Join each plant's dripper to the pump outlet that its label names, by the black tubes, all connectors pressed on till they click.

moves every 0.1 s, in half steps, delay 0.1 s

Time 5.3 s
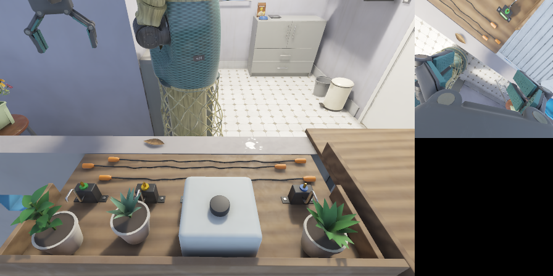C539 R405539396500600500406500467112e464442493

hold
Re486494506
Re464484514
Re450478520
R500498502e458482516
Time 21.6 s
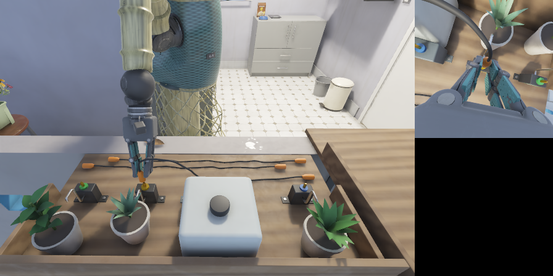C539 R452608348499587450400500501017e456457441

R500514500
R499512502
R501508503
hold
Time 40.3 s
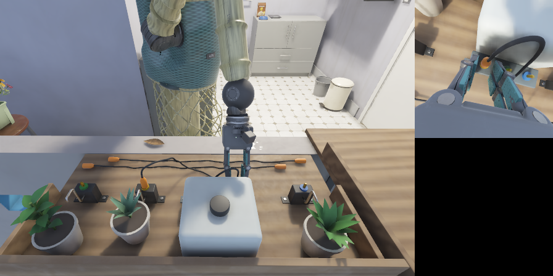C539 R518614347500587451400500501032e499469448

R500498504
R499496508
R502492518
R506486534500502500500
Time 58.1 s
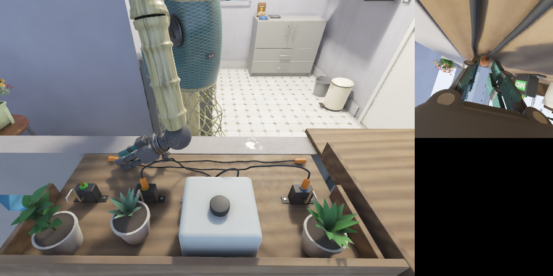C539 R424629377413550504496500400026e454487412

R499506502500500500474
hold
R500506500
hold
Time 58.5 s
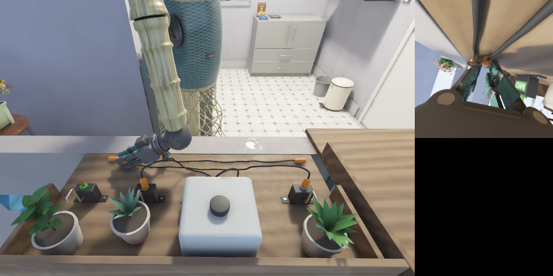C539 R424629378413550504496501400016e455487412

R498504499499500497500
hold
hold
R501496498
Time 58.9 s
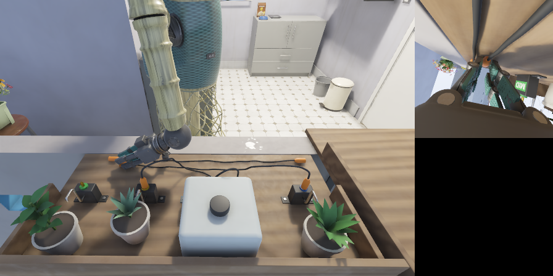C539 R424629378414550504496500400016e454487412

R501484498
R503456499
R509428499496502499500e480446535
R519404495490510492500e459428551
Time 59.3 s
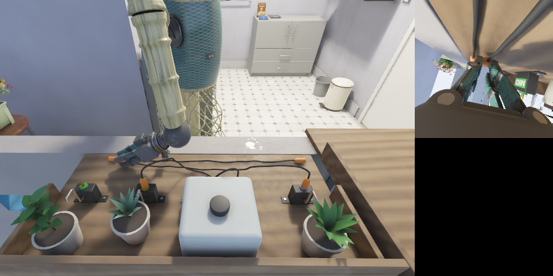C539 R425623377414551504496500400016e452480417

R526394488482518485500e444420562
R535396481475526475500e436422567
R545406479468530471500e434434565
R556418476466532470500e442448557
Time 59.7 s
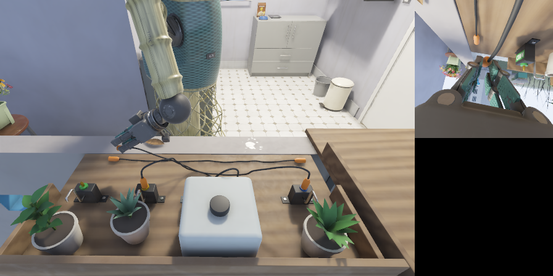C539 R431601374423564507480486403016e439463431

R564428473467534468500
R572440468466534466500
R577454465463534467500
R584470466463534467500e483484521
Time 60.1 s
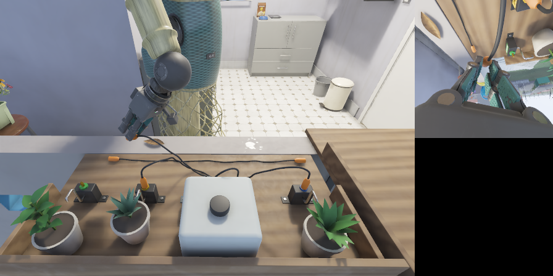C539 R446586367443582505452471417016e431456440

R586482466464534465500e486490514
R586496466462534464500e496490511
R584506466462536464500
R580518469463536462500
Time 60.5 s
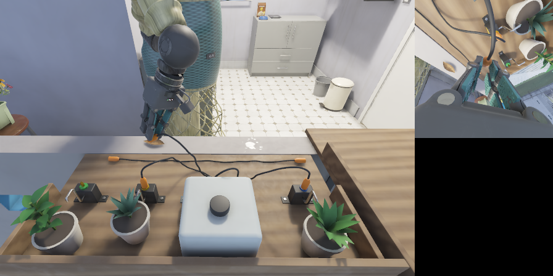C539 R464583360465593493425467443016e431454442

R575526471461536462500
R566536474460536463500
R558544477460536463500
R550550481460536463500
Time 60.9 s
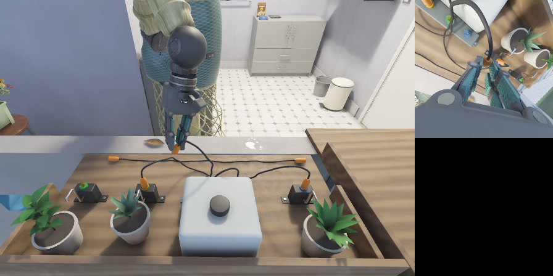C539 R479589353486595472406479475016e444452445

R540550485463532467500e640502526
R528550487471524474500e638516519
R519548490481516482500
R509540493491508490500
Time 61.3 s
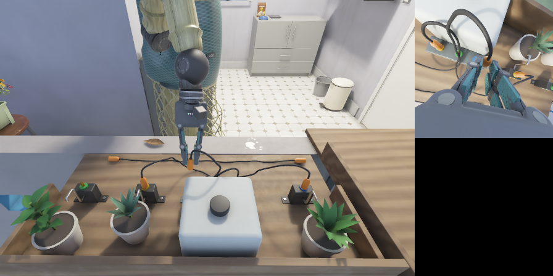C539 R487599349498588452400497499016e472455449

R503530497
R499516502
R499508502
hold
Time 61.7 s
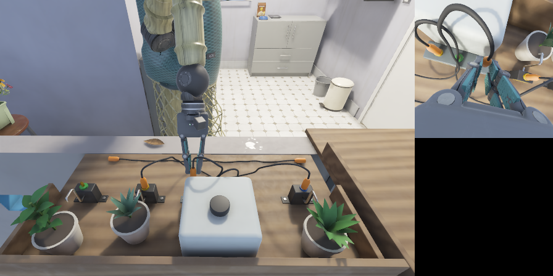C539 R488605349500586450400500501016e478457448

hold
R499500502
hold
hold
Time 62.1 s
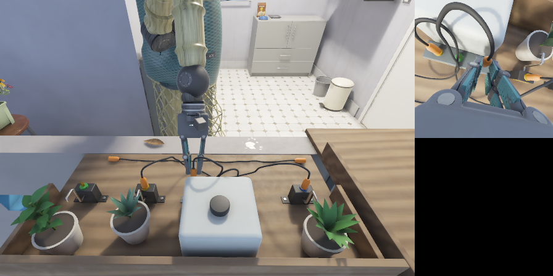C539 R488605349500586450400500501016e478458448

hold
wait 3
R505502498
R510506495
R514510497
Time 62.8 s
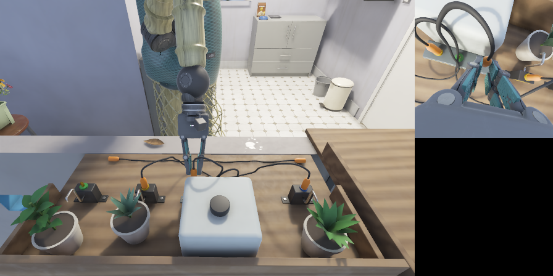C539 R489606348500587450400500501016e479458447

R514512497
R510512497
R504514500
R502514501
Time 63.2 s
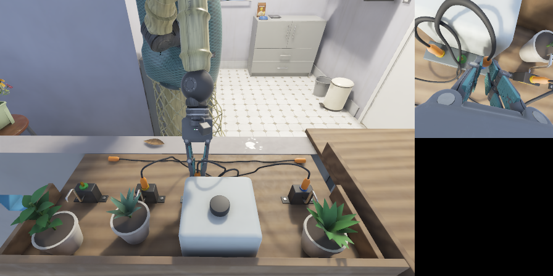C539 R491609348500587450400500501016e482461446

R500514500
R500512500
R500510500
R500506500499502502500
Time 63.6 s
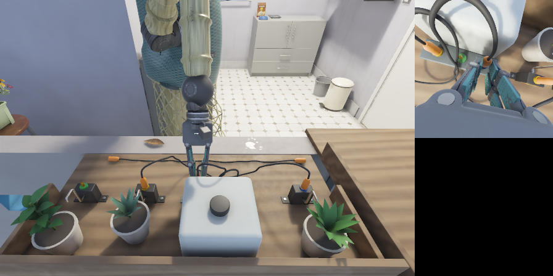C539 R491612347500586450400500501016e485463445

hold
R500500500500500500500
hold
R500502500
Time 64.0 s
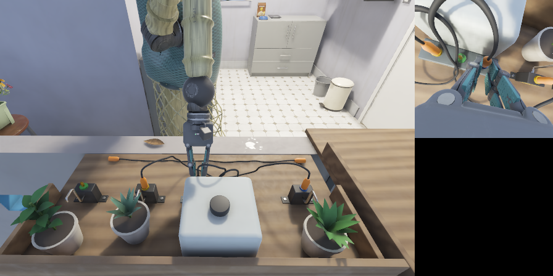C539 R491612347499586450400500501016e486463445

R500510500
R500518500502500501500
R500526500504500501500
R498530499506500500500
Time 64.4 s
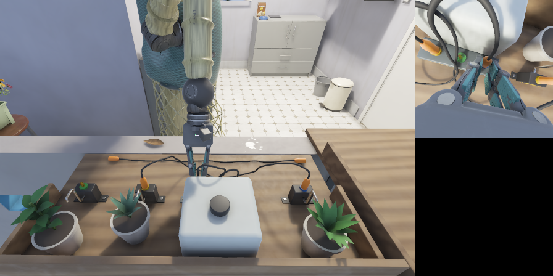C539 R491613348499586449400500501016e488464445

R499534497508500501500
R499538497
R499532497509500499500
hold
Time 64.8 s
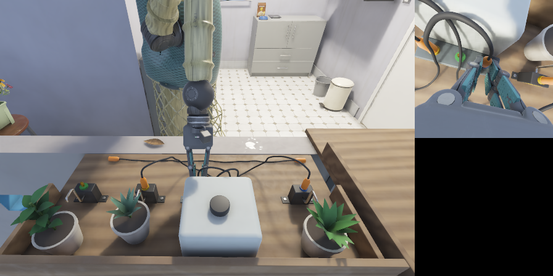C539 R491614348499586450400500501016e488465444

hold
R501524498506500500500
R501514498504500501500
R500508500502500501500
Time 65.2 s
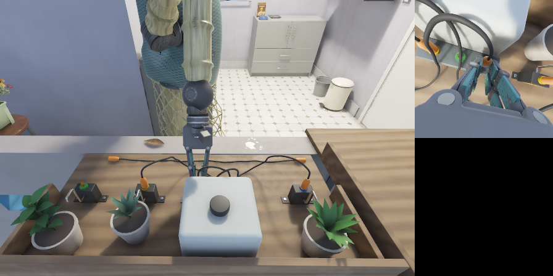C539 R491614348499586450400500501016e488465444

R500502500502500501500
R500498500500500500500
hold
R500496500
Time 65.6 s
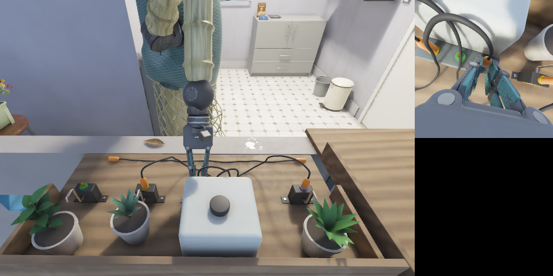C539 R491614348499586450400500501016e488465445

hold
hold
R500498500
hold
hold
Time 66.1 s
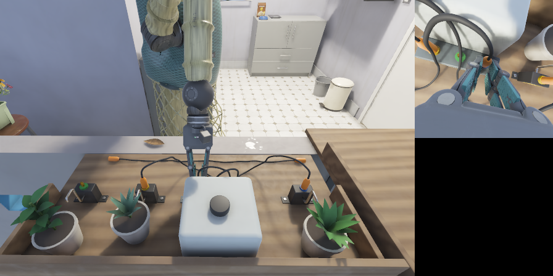C539 R491614348499586450400500501016e488465444

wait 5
R500500500500500500516
hold
hold
hold
R501498503
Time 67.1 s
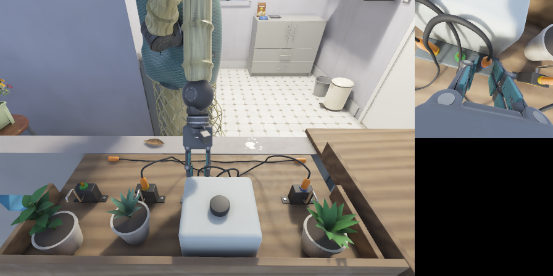C539 R491614347499586450400500501032e488465444

R499496508
R497492514499500502500
R493488529
R485480546503496503500
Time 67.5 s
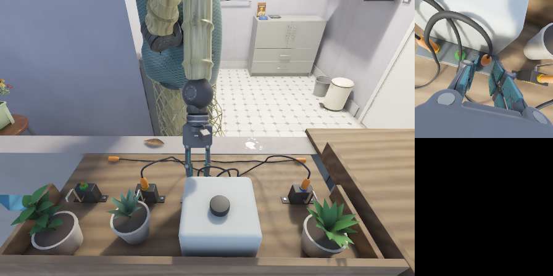C539 R490613349499586450400499501032e489463448

R467472554514486514500
R448466553525474524500
R435466548531468531500e321456481
R427468545535466533503e329474482
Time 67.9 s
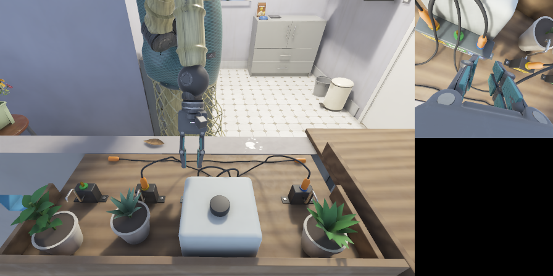C539 R482607361493591460402487487032e464453448

R423468544537466533500e350488483
R417470543536466535504e375496486
R408476540536466535500
R405482534534468534500
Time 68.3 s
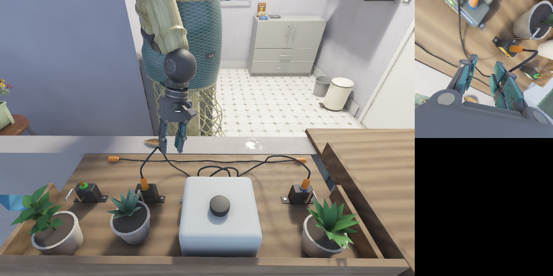C539 R464601370477595480414471458036e437451446

R404488532534468534500
R404492532534466534503e468510490
R406498528536466535500e482514485
R405506524535466537500e504516478
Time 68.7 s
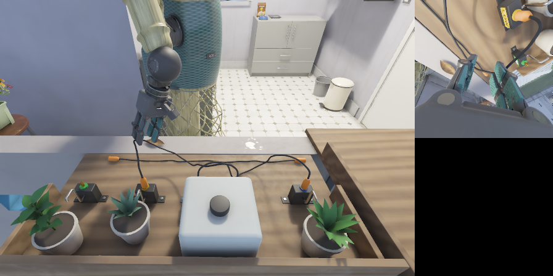C539 R444598377458590495436466431039e429453444

R413514520535466537500e522520470
R423522518535466537500e538526463
R429530518538464540500e555536452
R439536513536462540500e566542446
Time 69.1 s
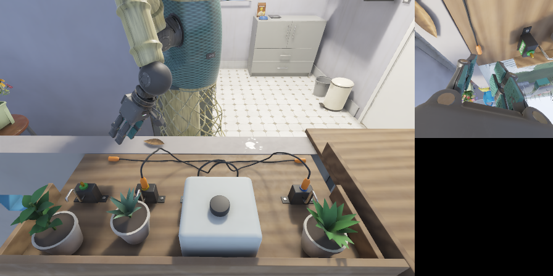C539 R425602381435576503465475410039e435458437

R452544507537462538500e576552441
R464548505534466534500e578560442
R477548504526474527500e567558448
R484546502516482519500e551552457
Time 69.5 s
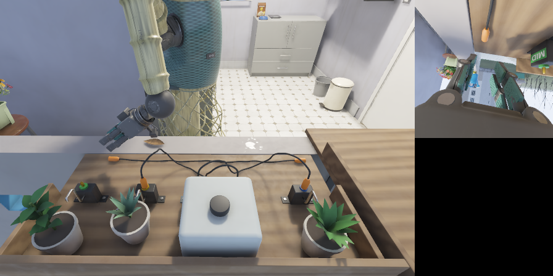C539 R415612383417556501495495400039e450470425

R491538501507490509500
R497528501
R500514500500500500500
R502506501
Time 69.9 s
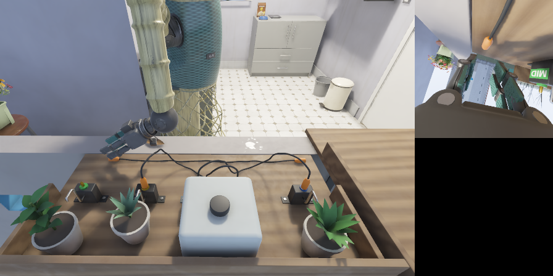C539 R414620383414550499501500400039e455476420

hold
hold
hold
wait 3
R497504503500500500486
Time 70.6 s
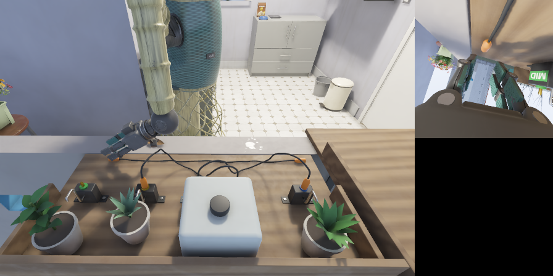C539 R414620383414550499501500400039e455476420

R493510506500502500500
R492522510500506500500
R493532508500508500500
R494534504e499530476
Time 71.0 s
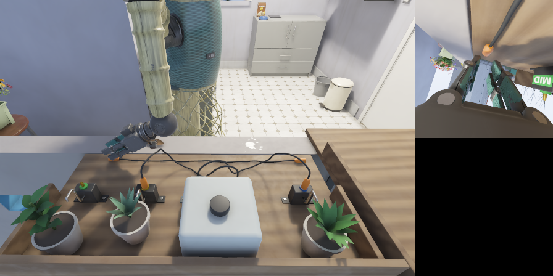C539 R412625384414550502497500400025e455480417

R497530503502502501500e499526480
R499520504e501520485
R501510503e502510494
R501502503498500499500e501502498
